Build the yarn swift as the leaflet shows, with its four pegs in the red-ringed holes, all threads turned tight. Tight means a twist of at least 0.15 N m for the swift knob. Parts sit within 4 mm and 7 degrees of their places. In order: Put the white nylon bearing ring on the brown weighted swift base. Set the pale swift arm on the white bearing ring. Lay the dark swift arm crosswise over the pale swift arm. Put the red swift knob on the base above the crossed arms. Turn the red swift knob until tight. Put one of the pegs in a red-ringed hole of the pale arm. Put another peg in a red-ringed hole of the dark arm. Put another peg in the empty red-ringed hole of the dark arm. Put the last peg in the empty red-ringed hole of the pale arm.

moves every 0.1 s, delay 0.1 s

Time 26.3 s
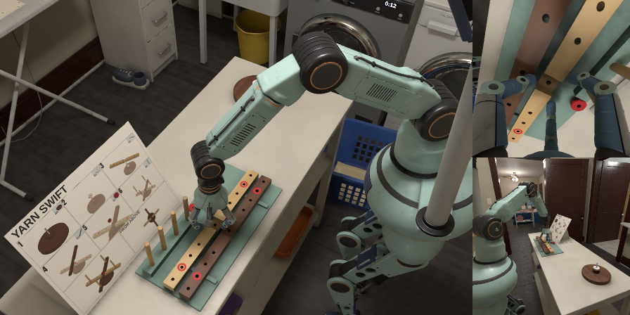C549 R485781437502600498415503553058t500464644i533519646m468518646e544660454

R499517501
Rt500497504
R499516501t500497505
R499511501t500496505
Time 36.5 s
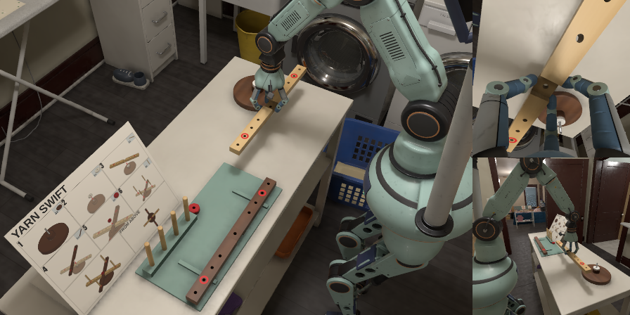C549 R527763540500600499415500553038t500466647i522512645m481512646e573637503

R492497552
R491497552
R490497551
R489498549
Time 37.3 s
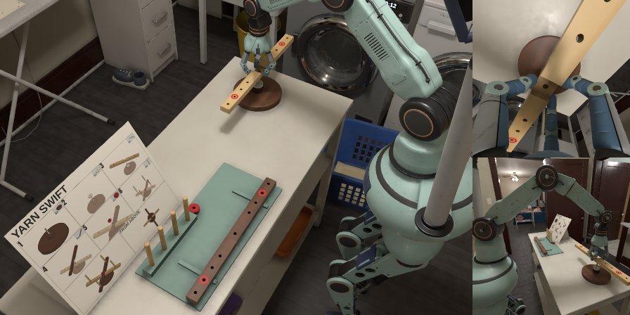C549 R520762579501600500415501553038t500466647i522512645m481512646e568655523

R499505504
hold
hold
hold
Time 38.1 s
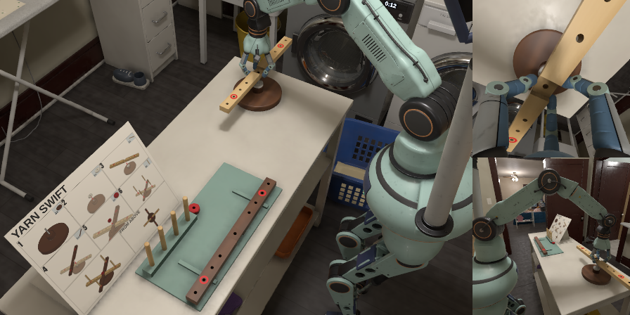C549 R520766580499600497415501553038t500466647i522512645m481512646e568659525

R500505500
R500507499
R500511500
R500513500
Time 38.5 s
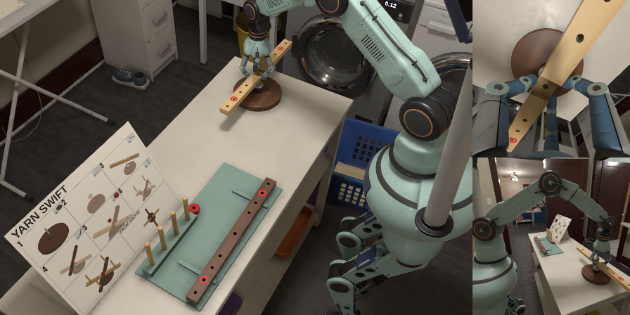C549 R519770580499600497415501553038t500466647i522512645m481512646e567661526

R500512500
R500510500
R500508500
R500505500
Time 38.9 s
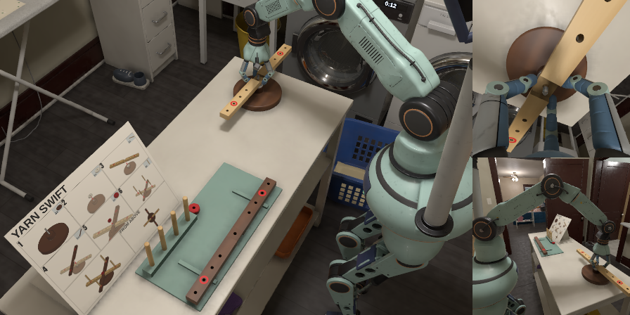C549 R519775580499600497415501553038t500466647i522512645m481512646e566663527

R500502500
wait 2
Rt500504499i501498500m501497499
Rt500499500i500499500m501500500
R500498500t500498500i502501500m498501500
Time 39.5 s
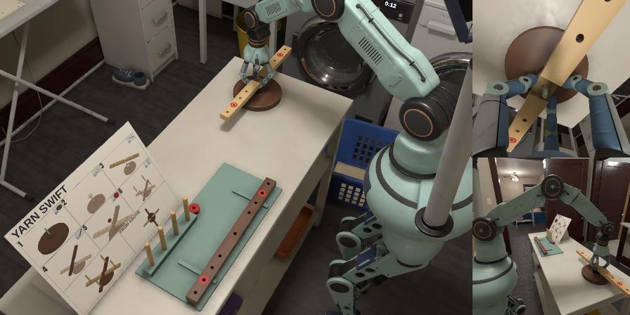C549 R519775580499600497415501553038t500466647i522512645m482512646e566664527

R500496499t500496500i504502500m496502500
R500489499t500493500i509505501m487506500
R499480496500500501500t500495500i508505501m485507500
R495475484501500503500t500501500i506504501m489505500
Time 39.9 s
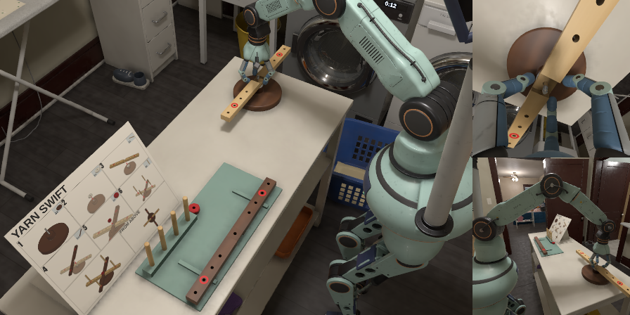C549 R519770579499600498415500553055t500459647i529516646m472517647e567660526

R491475470503500505500i503502501m495502500
R486480456504500506500
R483486446505500508500i501501500
R482491441506500510500
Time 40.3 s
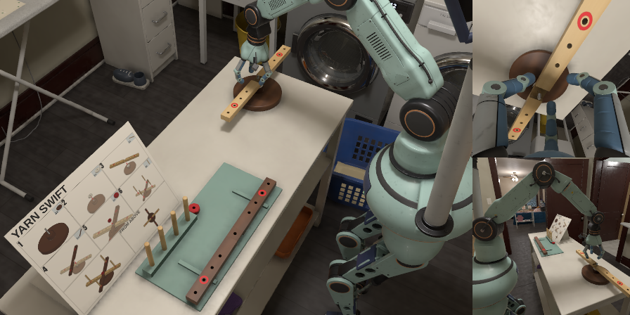C549 R513762561489599504416488552059t500462647i532518647m467519647e569645512

R484495442506500510500
R484498441505499509500
R484500440504499508500
R486501441502500506500
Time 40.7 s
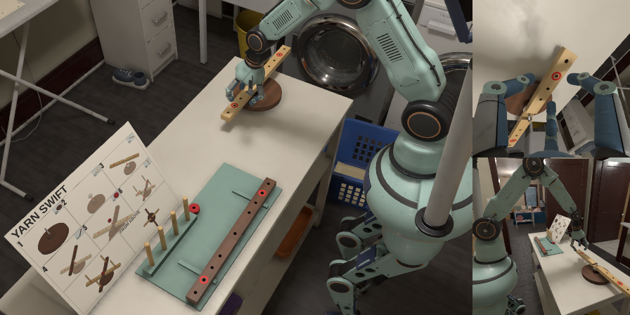C549 R505760535475596513418472550059t500462647i532519646m467519647e570636497

R487501441499500504500
R489502441497499503500
R490503440496498501500
R492504439495499501500
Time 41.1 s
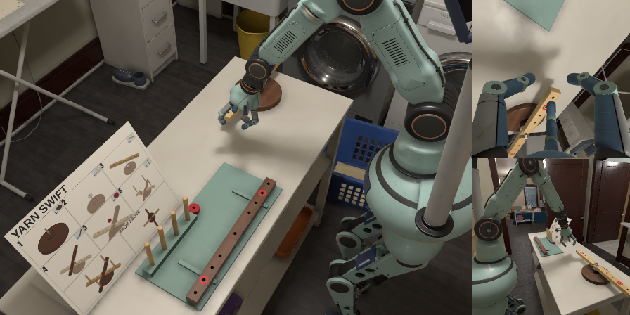C549 R500761509471595510419470550059t500462647i532519646m467519647e569634486

R493505439495499501500
R495504440496499499500
R497504439496499497500
R497505439497499494500
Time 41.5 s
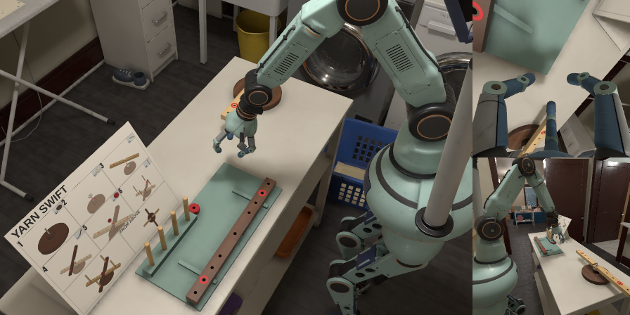C549 R497763482472596505418473551059t500462647i532519646m467519647e566634476

R498506440498500492500
R500506438498500490500
R501506438498499489500
R502507440499499489500
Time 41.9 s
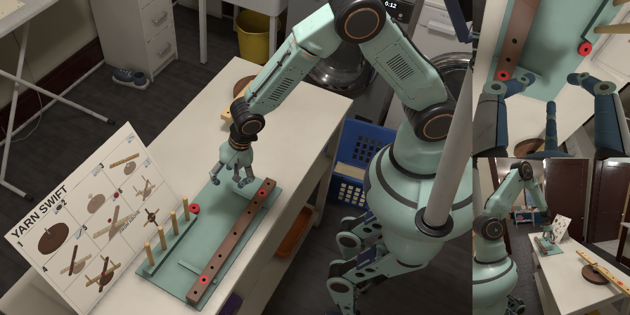C549 R497766455486599503415486551059t500462647i532519646m467519647e561638464

R503508441499500490500
R503508448498500492500
R502508457498500494500
R502510472498500496500
